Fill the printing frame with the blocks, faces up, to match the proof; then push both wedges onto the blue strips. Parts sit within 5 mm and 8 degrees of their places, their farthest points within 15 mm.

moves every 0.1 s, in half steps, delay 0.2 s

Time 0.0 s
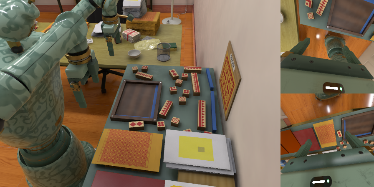C543 R453610371499600501517499598110e418570308 L463624463500600500483500402110e435586527

hold
L501496504e493492502
L502492513e480484508
R497498501 L506486527e464472513
L510482539e451460513
L510480539e451458509
L507486530501500498500e462470506
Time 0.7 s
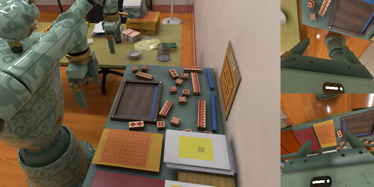C543 R453610371499600501517499598110e418569308 L465621468500600499482499402110e429580529

L505492516e480484502
L502496507
hold
hold
hold
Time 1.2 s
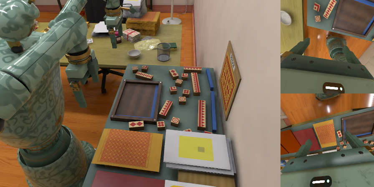C543 R453610371499600501517499598110e418570308 L466620472500600500482500402110e423576530

hold
hold
L498498499
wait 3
B501500502
B504500506
B508500512
B511500518
B514500524
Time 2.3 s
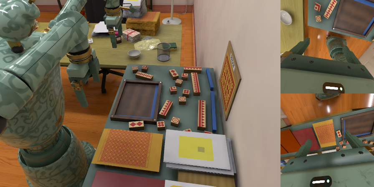C543 R455610372499600501516499599110e421569309 L466619474501600500484500401110e423576531

B517500529
B520500532
B522500535
B523500537
B523500538
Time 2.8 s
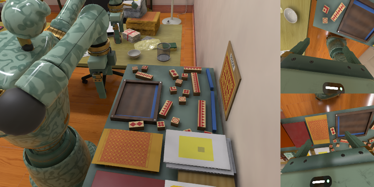C543 R468610382499600501505499600110e442570316 L469619485500600500495500400110e420576537

B523500538
B523500537
L498500499 B521500534
B519500530
B516500526
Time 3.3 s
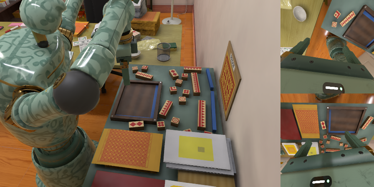C543 R484610398499600500491499600110e466569328 L470620499500600500508500400110e414576544

B513500522
B510500516
B506499510
hold
hold
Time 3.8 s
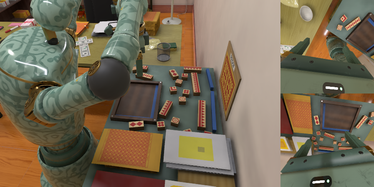C543 R491610406499600500484500599110e479569336 L470620507500600500515500401110e411576547

hold
R500500500
hold
hold
hold
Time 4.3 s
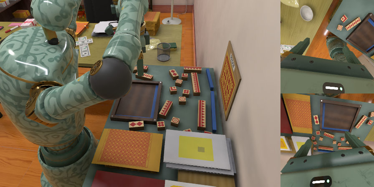C543 R491610406499600500484499599110e479570336 L470620506500600500516500401110e411576547

hold
R506504496500508500500
R514510490500520500500
R527520484500534500500
R537528479500546500460
R549538472500562500460
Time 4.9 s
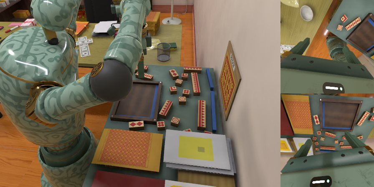C543 R494613404499600500498500600110e479571334 L470620506501600500516500401110e411576547

R560546467500576500460
R565550463501582498477
R565552463501584498500
R563554462500584500500
R563554462500582500500
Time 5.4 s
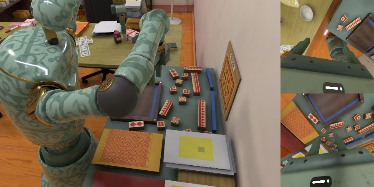C543 R510625395499600501561500579047e482580329 L470620506501600500516500401110e411576547

R565554465498582499500
R565552465499582497500
R565552465501582498500
R565554463501582498500
R565554463500582500500
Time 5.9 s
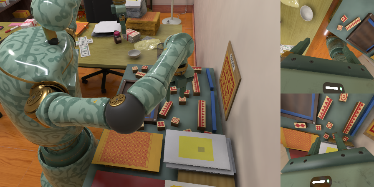C543 R527640386499600501599501514047e486590326 L470620506501600500516500401110e411576547

R565554463500576500500
R575556458499548497500
R583558454499520497500
R572560461
R551558473
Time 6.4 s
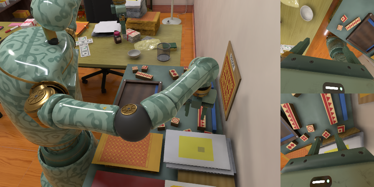C543 R547656374499600500592501462047e490600330 L470619506501600500516500401110e411576547

R533544484
R520526490
R509512497
hold
hold
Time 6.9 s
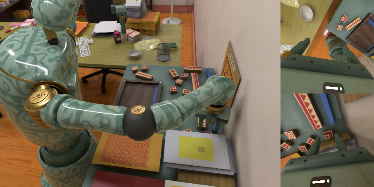C543 R555666370499600500593501462047e492606334 L470620506501600500516500401110e411576547

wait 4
R498496499
hold
hold
hold
R503516499
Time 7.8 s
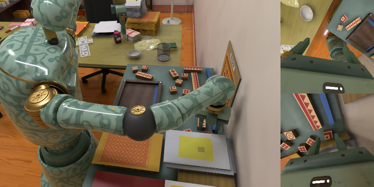C543 R555666370500600500593500462047e492606334 L470620506500600500516500401110e411576547

R505532497
R503534497
R501524498
R498512499
hold
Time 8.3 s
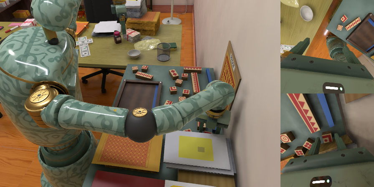C543 R556672369500600500593501462047e493610335 L470620506500600500516500401110e411576547

hold
R500498500500500500460
R500500500500500500460
R498500499500500500465
hold
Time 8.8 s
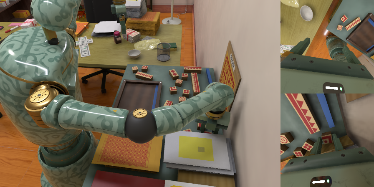C543 R556673369500600500593500462030e493610335 L470620506501600500516500401110e411576547

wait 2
R500488500
R497474501500498500500
R486456510500494500500
R468448519500490500500
R440460541500478500500
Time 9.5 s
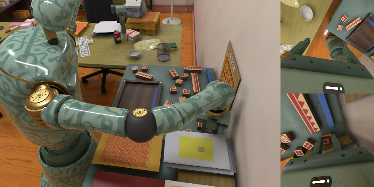C543 R556670369500600500593500463030e492607334 L470620506500600500516500401110e411576547

R413480559500468500500
R401492570500462500500
R400494572499460502500
R401496574501458503500
R402496577501456503500
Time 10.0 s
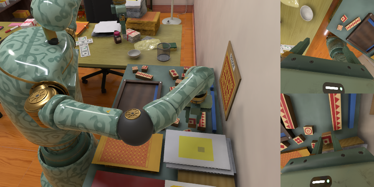C543 R537662383501600500599499488030e489602328 L470620506500600500516500401110e411576547

R402496579500454500500
R405494582500454500500
R407494583501452503500
R410496586501450503500
R411496588500448500500
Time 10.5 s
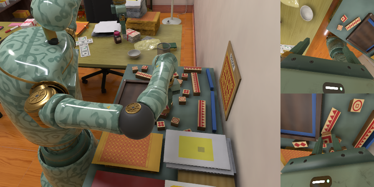C543 R512661404501600500596499528030e492600336 L470620506500600500516500401110e411576547

R414496592500446500500
R418496593501442503500
R423496597501440503500
R430498601502436501500
R437500601500434500500
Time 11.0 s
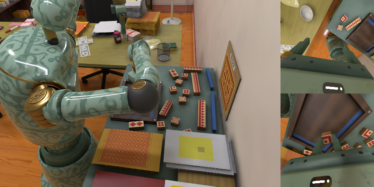C543 R489661428500600500570500571030e495598359 L470620506500600500516500401110e411576547

R449502590500440500500
R462504576502450501500
R478504554502464501500
R489502534502478501500
R494500517502488501500
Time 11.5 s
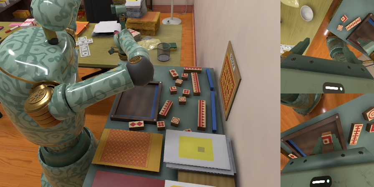C543 R475661451500600499525501597030e492596382 L470620507500600500516500401110e411576547

hold
hold
R500498500
R500502500
R498516499
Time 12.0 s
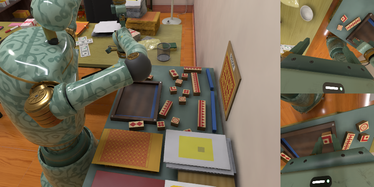C543 R475661454500600500517500598030e491597384 L470620506501600500516500401110e411576547

R496532499500502500500e505528504
R496536499
R498532499
R497522503
R494512504
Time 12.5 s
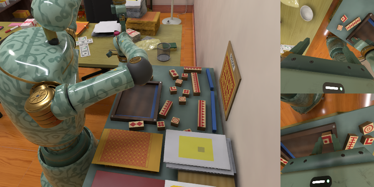C543 R474668454499600500518500598030e492602385 L470620507500600500516500401110e411577547

R494504504
R497502503500500500510
R499500502500500500509
hold
hold
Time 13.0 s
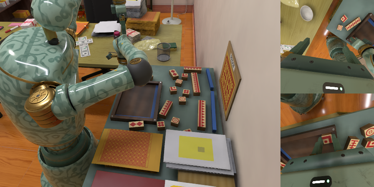C543 R473670455500600500518500598039e492603386 L470620506501600500516500401110e411577547

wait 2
R499486497
R504474495500502500500
R525474481500514500500
R549480466500528500508
R575486447500544500500
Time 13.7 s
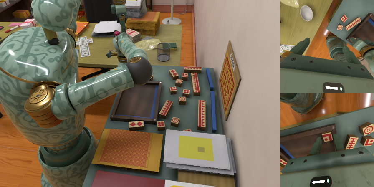C543 R476667454500600500522500598039e492601383 L470620507501600500516500401110e411577547

R594490433500554500500
R603492427500558500500
R603492427500558500500
R602492429498558499500
R603494427498558499500
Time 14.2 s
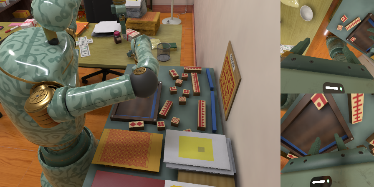C543 R500664437499600501564500577047e496600364 L470620506501600500516500401110e411577547

R603496427499560497500
R603498427501560498500
R604500429500558500500
R604504429498558499500
R602506429498558499500
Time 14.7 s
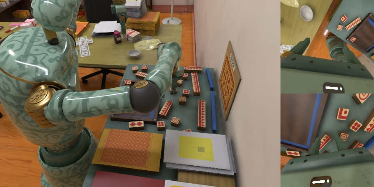C543 R528663417499600501595501532047e496601352 L470619506501600500516500401110e411577547

R599508430499556497500
R588508439499550497500
R571508452501540498500
R548504470501526498500
R530502480499516497500
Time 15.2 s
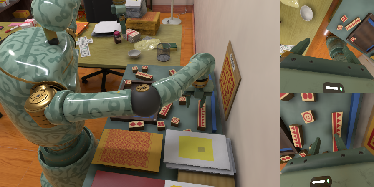C543 R552666400499600500599501484047e496605354 L470620506501600500516500401110e411577547

R513502492
R504500499
R500498500500500500500
hold
hold
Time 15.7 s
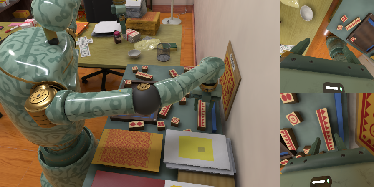C543 R556666397499600500597501477047e497606356 L470620506501600500516500401110e411577547

R501516503
R503532505
R501534503
R500522500
R498510499
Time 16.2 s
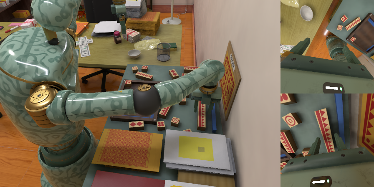C543 R557671398499600500597501477047e497609357 L470620506500600500516500401110e411577547

hold
hold
R500500500500500500460
R500500500500500500460
R498500499500500500468
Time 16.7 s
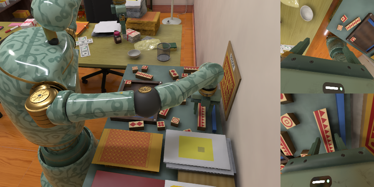C543 R557673398499600500597501477032e497610357 L470620506501600500516500401110e411577547

hold
hold
R500500500
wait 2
R498488499
R495476503
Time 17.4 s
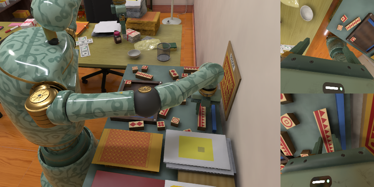C543 R557673398499600500597501477030e497610358 L470620506501600500516500401110e411577547

R476464509
R450460517501498498500
R424462525
R404466535e492482455
R394478540499498502500
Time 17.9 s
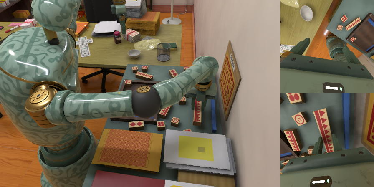C543 R547665401501600500597499477030e496604350 L470620506500600500516500401110e411577547

R389490543
R387496542499498502500
R387496542
R387494542502498501500
R385494542
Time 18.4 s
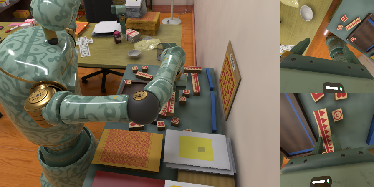C543 R519662412501600500598499479030e494602344 L470620506500600500516500401110e411576547

R387494540499498502500
R387496542499496502500
R387496542
R389498541
R404500535501498503500
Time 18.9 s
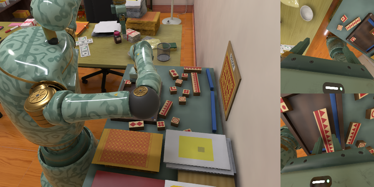C543 R489661423501600500598499481030e496602351 L470620506500600500516500401110e411576547

R423500529
R445500519
R464502513
R483502507
R495500503
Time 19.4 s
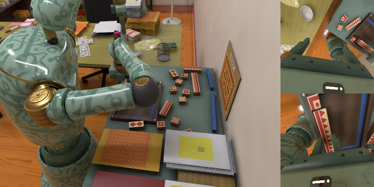C543 R471661430500600500598500482030e496604362 L470620506500600500516500401110e411576547

hold
R498498499
R498500499
R498516499498500499500
R499532497497500501500
R499536497
R498532499
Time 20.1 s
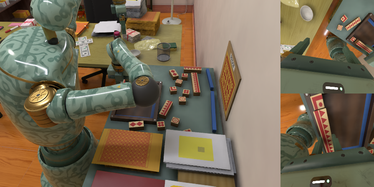C543 R471664431500600499598500482030e496606363 L470620506501600500516500401110e411576547

R497522503
R494512504
R495504503
R497502503500500500510
R499500502500500500509
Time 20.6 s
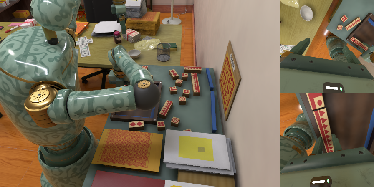C543 R470670431499600499598501482030e497610364 L470620506501600500516500401110e411576547

hold
hold
R498498499
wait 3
R499486497
R500472494
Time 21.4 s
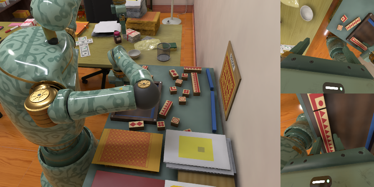C543 R470670431499600499598501482039e497610364 L470620506500600500516500401110e411576547

R499458477
R500448456
R501432433
R503418417e488458411
R501412408
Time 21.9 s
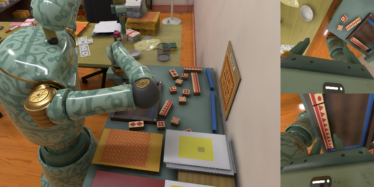C543 R470661425499600499598501482039e496602355 L470620507500600500516500401110e411576547

R501414403
R500416401
R500420401
R500422399498500499500
R502426399
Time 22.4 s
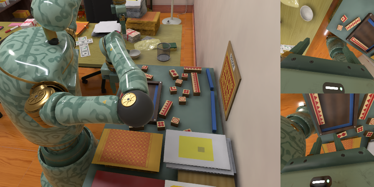C543 R471638400499600500598501482039e486591327 L470620506501600500516500401110e411577547

R501438410
R500452426
R500466449
R501478466
R499490483
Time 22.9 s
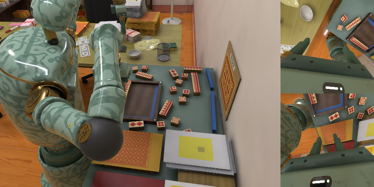C543 R471622377499600501598501482039e470587307 L470620506501600500516500401110e411577547

hold
hold
R500498500
hold
B500500499
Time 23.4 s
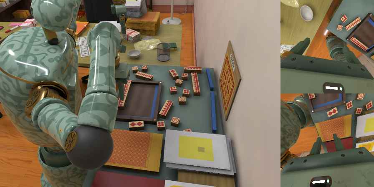C543 R471620374499600500598501482039e469587305 L470620506500600500516500401110e411577547

B500500491
B500500475
B500500458
B500500444
B500500436
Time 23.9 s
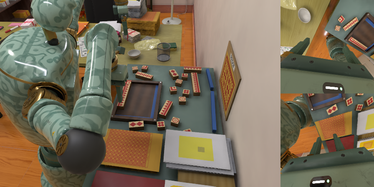C543 R468620368499600500597501476039e461587300 L476620500501600500509500400110e420577544

B500500433
B500500436
B500500444
B500500458
B500500474
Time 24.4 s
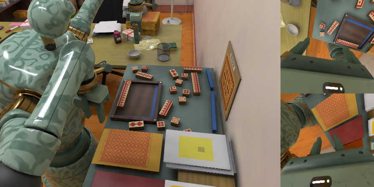C543 R455620348499600500589501454039e432587284 L493619475500600500486500401110e449576531

hold
hold
hold
hold
hold
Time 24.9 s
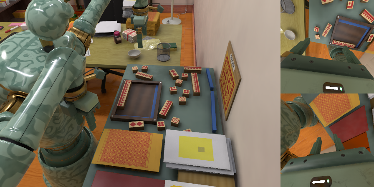C543 R452620345499600500587501450039e426587282 L496620470500600500481500402110e454576528

L512506502e511510499
L528514505e523522499
L546524507e535530495
L563532506500500500460e543536491
L587546510500500500460
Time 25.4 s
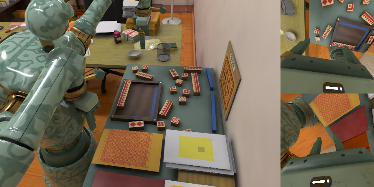C543 R452620345499600500587501450039e426587282 L501622471500600500481500402110e458580528

L607560515501500498460
L615570515499500497470
L613572515
L611574516
L611576516
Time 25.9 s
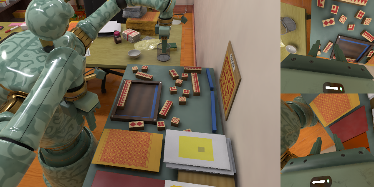C543 R452620345499600500587501450039e426587282 L528639475499600499482499402047e473589520

L611580514
L605580514
L589570511502502494500
L573556510
L551538506501500496500
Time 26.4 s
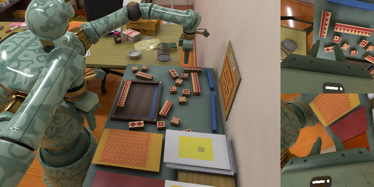C543 R452620345499600500587501450039e427587282 L555660479499600499482499402047e488602505

L533524503
L516510501
hold
hold
hold
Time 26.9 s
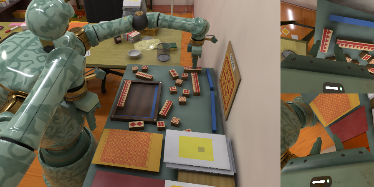C543 R452620345499600500587501450039e427587282 L562666480499600500482499402047e492607496

L500498500
hold
L497502503
L491510508500498500500
L490520511
L493526508
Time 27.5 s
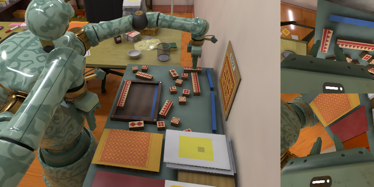C543 R452620345499600500587501450039e426587282 L562667481500600500483500402047e492607498

L497526501499500502500
L500522500
L500514500
hold
hold
